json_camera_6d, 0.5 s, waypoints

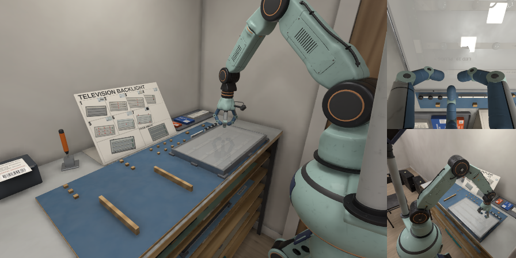R 158 -17 1031, -3 92 38, -93 11 -35, 27, tips 0 -24 133, 18 10 133, -18 10 133. Base. Camera 440, 1 -93 -37
{"arm": {"position": [0.158, -0.017, 1.031], "rotation": [0.361, 0.368, -0.857, -0.932, 0.112, -0.345], "gripper": 0.027, "thumb": [0.000, -0.024, 0.133], "index": [0.018, 0.010, 0.133], "middle": [-0.018, 0.010, 0.133]}, "base": [0.000, 0.000, 0.000]}

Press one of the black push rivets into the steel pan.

{"arm": {"position": [0.131, -0.059, 1.178], "rotation": [0.361, 0.351, -0.864, -0.932, 0.120, -0.341], "gripper": 0.024, "thumb": [0.000, -0.020, 0.133], "index": [0.018, 0.010, 0.133], "middle": [-0.017, 0.010, 0.133]}, "base": [0.000, 0.000, 0.000]}
